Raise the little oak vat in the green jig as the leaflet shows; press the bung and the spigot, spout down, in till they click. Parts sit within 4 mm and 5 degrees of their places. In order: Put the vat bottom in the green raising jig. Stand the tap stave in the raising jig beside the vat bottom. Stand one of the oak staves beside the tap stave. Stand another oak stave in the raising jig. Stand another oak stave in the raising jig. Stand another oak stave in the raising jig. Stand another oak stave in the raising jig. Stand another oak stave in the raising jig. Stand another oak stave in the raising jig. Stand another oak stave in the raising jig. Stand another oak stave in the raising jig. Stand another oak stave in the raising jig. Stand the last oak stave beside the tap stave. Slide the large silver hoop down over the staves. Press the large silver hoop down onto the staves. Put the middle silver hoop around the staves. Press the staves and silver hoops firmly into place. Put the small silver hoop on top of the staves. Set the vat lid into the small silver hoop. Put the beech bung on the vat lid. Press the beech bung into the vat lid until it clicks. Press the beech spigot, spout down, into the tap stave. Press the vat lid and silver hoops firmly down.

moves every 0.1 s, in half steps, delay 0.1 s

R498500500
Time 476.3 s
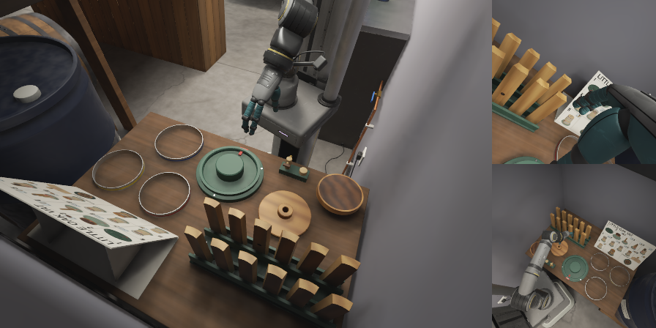C551 R513602370500600500434500425081t513490603i520589604m505590605e538558469

hold
Ri501500500
Rm501500500
Ri502500500m502500500
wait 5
R498494502
R498480502e500482500
R498462500e500464500
R498450500e500450500
R498450500e500446500
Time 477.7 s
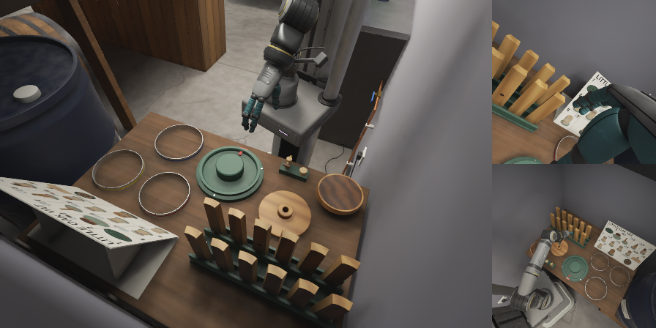C551 R513600370500600500434500425081t513490603i520589604m505590605e538556469

R498462500e500458500
hold
hold
hold
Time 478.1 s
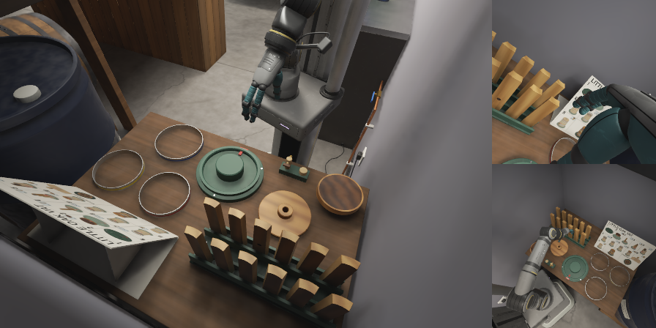C551 R513593370500600500434500425081t513490603i520589604m505590605e538548469

hold
B500501503
B501504514
B502508532
B502512548
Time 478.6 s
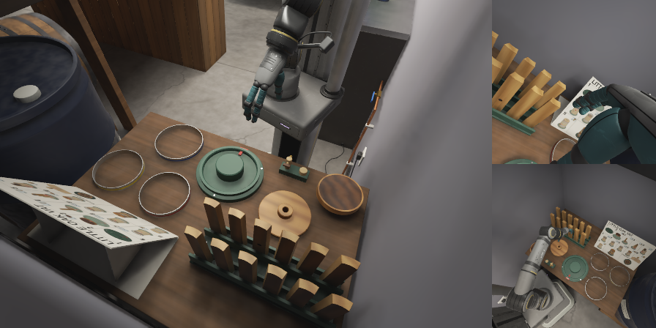C551 R515593369500600500435500424081t513490603i520589604m505590605e539548468

B502515559
B503517563
B503516560
B502513549
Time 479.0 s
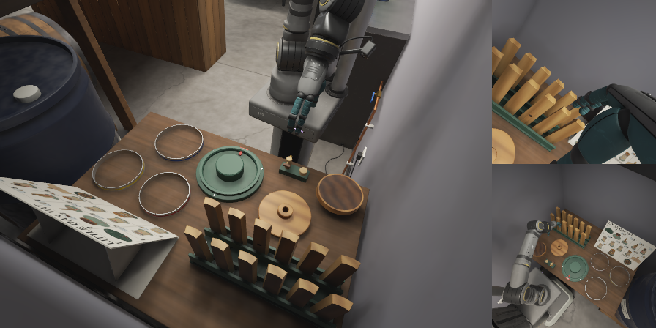C551 R541593359500600500450500413081t513490603i520589604m505590605e547548461

B501508534
hold
hold
hold
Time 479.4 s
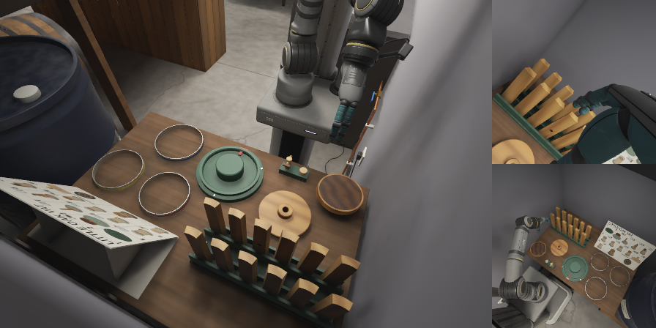C551 R553593357500600500457500410081t513490603i520589604m505590605e549548460

hold
hold
R497526506506514485500t500505501i500492501m500494500
R496556514513528470500t500511501i500486501m500489500
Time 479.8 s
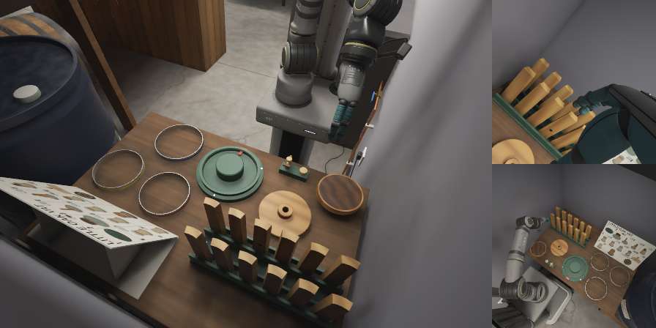C551 R553593357501600501456501410081t513491604i520587605m505588605e549548459

R495588521520544453500t500512501i500486501m500488500
R494608527525554443500t500512500i500489500m500488500
R495618532528560438500t500511500i500489500m500488500
R495622534529562434500t500512500i500490500m500488500
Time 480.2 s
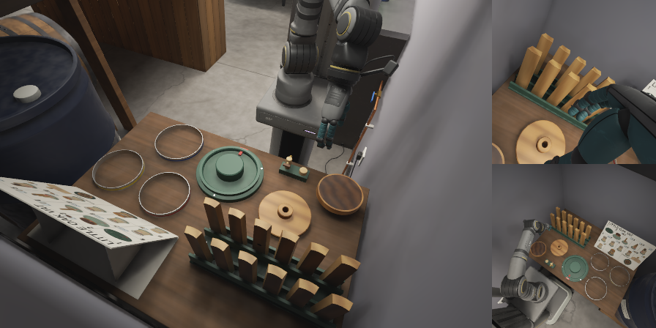C551 R553607361527596508439524424057t513504605i520572606m505575605e549548457

R495624534527562433500t500508500i500498500
R494624536527562433500t500510499i500496499m500496499
R496624536529562434500t500500499i500497500m500498500
R496624538529562434500t500503500i500496500m500496500
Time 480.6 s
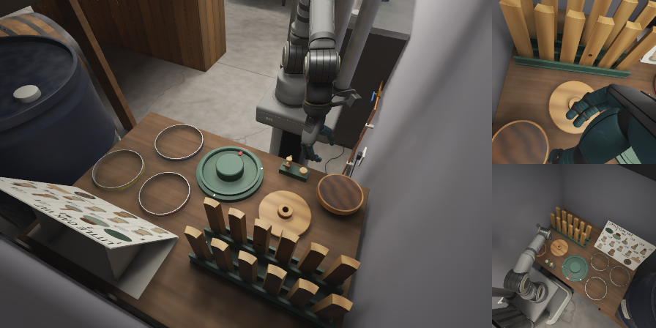C551 R554628367564577505433559455038t513515604i520565605m505565605e548549452

R498626536528562436500t501511498i500494499m500493499
R500626536527562435500t500501501i500499500m500498500
R503626535527562435500t500506499i500496499m500497499
R505622531526560439500t499496501i500502501m500502501
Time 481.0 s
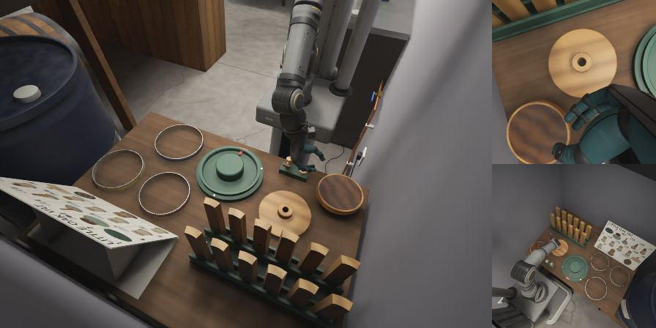C551 R555648372587548489451586488029t513520604i520560605m505561605e545551442

R509612522519546454500
R510600514513528472500
R513590506
R516586503
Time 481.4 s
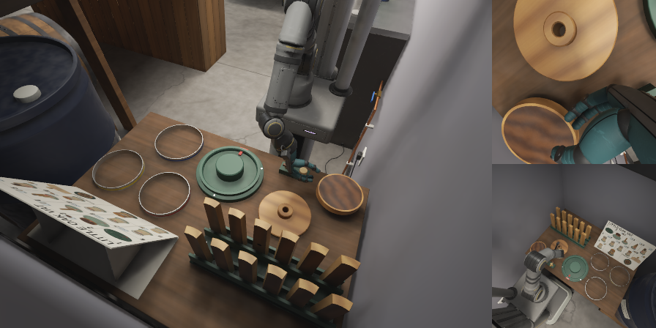C551 R557666375592527471474596507032t512517604i520562606m505562605e537558426

R516578499500502498500
R517570497500502500500
R511546498
hold
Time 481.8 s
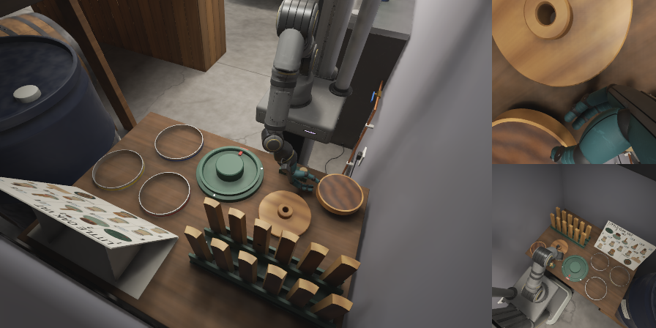C551 R560679375592525470476597508033t512517605i520562606m505562605e533567416

hold
hold
hold
R511500498
R523502496
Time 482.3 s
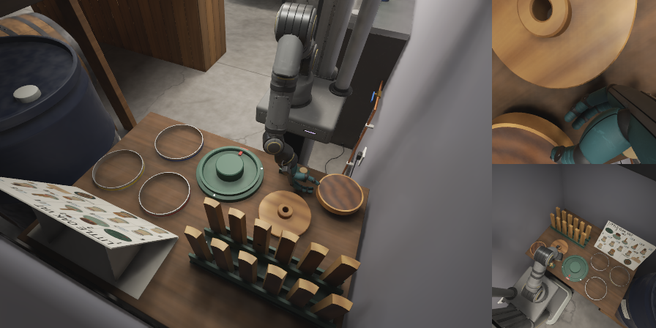C551 R560681375592526469476597508033t512517605i520562606m505562605e532569415

R533502493
R533502495
R523502498
hold
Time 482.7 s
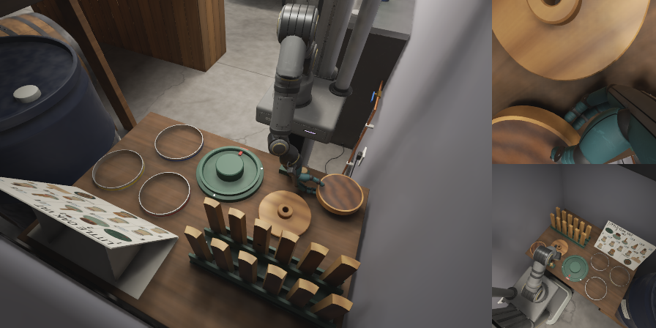C551 R565681374592526469475597508033t512517605i520562606m505562605e534569414

hold
R500500500t500504500i500496500m500497500
Rt500509500i500490500m500491500
Rt500508500i500492500m500492500
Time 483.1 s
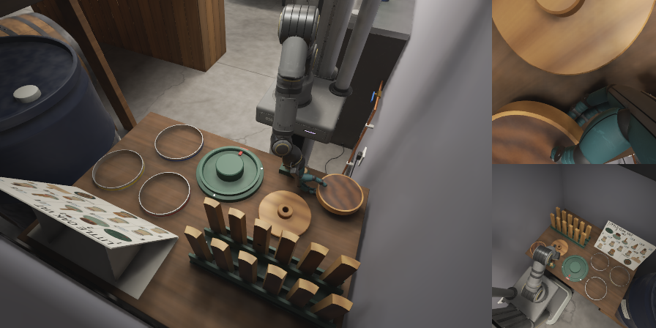C551 R566681374592526469475597508032t512518605i520561606m505561605e534570414

Rt501510498i500494498m500495498
Rt502520493i499491496m500492496
Rt504530487i498486495m499488494
Rt504530486i498486495m499487494
Rt504530486i498484494m499487494
